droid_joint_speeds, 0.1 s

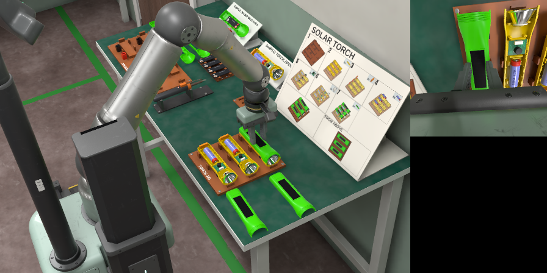R joints 91 35 12 111 -12 35 -73, 110 -474 59, 0 0 -100, -2 100 0, 26. Torso joints 493. Camera -1019 140 1206, 70 -28 -66, -44 -90 -9

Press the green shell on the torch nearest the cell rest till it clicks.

[0.02, -0.10, 0.03, 0.02, 0.03, 0.07, -0.02, 0.77, -0.001]
